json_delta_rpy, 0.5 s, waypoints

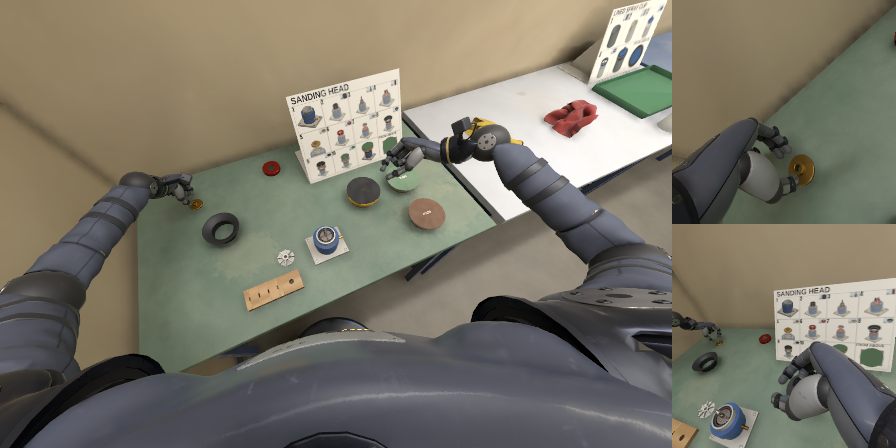R 500 -203 243, -19 71 -68, 97 26 0, 5, tips 16 33 125, 16 62 125, 7 44 75, -10 40 66, -21 39 60. L 652 439 43, 0 0 -100, -99 -17 0, 29, tips 15 -25 124, 24 -69 125, 6 -69 126, -10 -40 66, -21 -39 60. Base. Camera 115 -9 690, 48 -7 -87, -14 -99 0

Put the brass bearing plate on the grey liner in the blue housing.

{"right": {"position": {"x": 0.0, "y": 0.1, "z": -0.1}, "thumb": {"thumb_x": 0.0, "thumb_y": -0.2, "thumb_z": 0.0}, "index": {"index_x": 0.1, "index_y": 0.1, "index_z": 0.5}, "middle": {"middle_x": 0.0, "middle_y": 0.0, "middle_z": 0.1}, "ring": {"ring_x": -0.4, "ring_y": 0.8, "ring_z": -0.5}, "little": {"little_x": 0.2, "little_y": 0.0, "little_z": 0.1}}, "left": {"position": {"x": -0.9, "y": -4.5, "z": -22.7}, "rotation": {"roll": 0.0, "pitch": 0.1, "yaw": 0.0}, "grip": 0.20, "thumb": {"thumb_x": 0.0, "thumb_y": -4.0, "thumb_z": 0.0}, "index": {"index_x": 0.0, "index_y": 5.0, "index_z": 0.0}, "middle": {"middle_x": 0.0, "middle_y": 6.0, "middle_z": 0.0}, "little": {"little_x": 0.2, "little_y": -0.5, "little_z": -0.1}}}
